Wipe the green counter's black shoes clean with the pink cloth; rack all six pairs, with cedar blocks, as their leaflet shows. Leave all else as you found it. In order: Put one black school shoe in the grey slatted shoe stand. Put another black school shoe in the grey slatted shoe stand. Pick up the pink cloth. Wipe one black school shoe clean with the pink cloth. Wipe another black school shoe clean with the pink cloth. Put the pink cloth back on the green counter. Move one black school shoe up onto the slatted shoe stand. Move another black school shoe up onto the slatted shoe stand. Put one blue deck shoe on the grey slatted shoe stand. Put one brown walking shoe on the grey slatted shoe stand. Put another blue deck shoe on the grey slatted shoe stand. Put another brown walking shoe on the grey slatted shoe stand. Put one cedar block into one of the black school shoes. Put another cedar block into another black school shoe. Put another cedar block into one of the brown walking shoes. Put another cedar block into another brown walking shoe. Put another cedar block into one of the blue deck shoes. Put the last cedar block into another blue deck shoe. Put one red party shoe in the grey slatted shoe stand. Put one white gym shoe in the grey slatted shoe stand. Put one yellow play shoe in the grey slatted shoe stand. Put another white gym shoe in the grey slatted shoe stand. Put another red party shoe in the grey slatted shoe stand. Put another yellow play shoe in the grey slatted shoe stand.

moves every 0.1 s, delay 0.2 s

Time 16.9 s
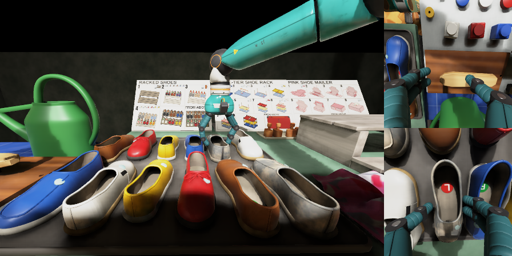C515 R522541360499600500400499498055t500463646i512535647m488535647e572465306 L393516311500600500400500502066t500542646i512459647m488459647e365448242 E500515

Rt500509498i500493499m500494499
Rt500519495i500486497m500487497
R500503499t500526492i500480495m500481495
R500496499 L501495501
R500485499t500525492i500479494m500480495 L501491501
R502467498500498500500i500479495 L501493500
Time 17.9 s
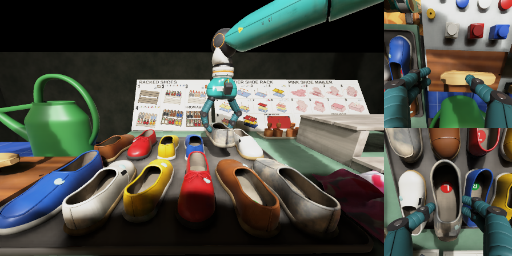C515 R524527358500600500400500492047t500467645i512532646m488532646e575459305 L393513311500600500400500502066t500542646i512459647m488459647e365448242 E500515

R535488454499462500500
R537491451499459500500e551489472
R537491451499458500500e548490468
R537491452499459500500e545491465
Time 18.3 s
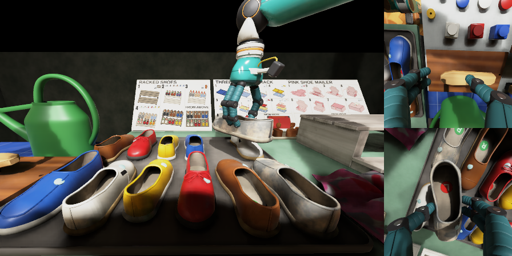C515 R537520340500600500417500444047t500467645i512532646m488532646e594452297 L393514311500600500400500502066t500542646i512459647m488459647e365448242 E500515

R537493452499459500500
R535491453499460501500
R532492457499463501500
R524494468500473500500
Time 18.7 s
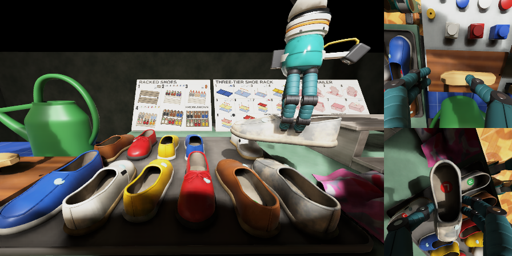C515 R553516319500600500465500406047t500467645i512532646m488532646e614448282 L393514311500600500400500502066t500542646i512459647m488459647e365448242 E500515

R515497480500483500500
R507499491499492500500
hold
R500499500
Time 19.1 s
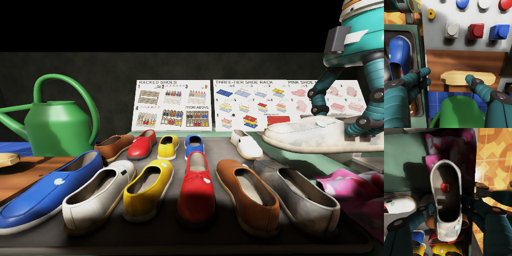C515 R562514307499600500500500400047t500467645i512532646m488532646e625447268 L393514311500600500400500502066t500542646i512459647m488459647e365448242 E500515

hold
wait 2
B500497500
B500494500
B500492500
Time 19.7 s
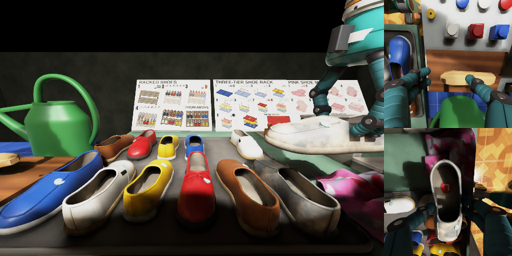C515 R562513307500600499500499400047t500467645i512532646m488532646e625447267 L393514311500600500400500502066t500542646i512459647m488459647e365448242 E500515

B500490500
B500488500
B500486500
B500483499
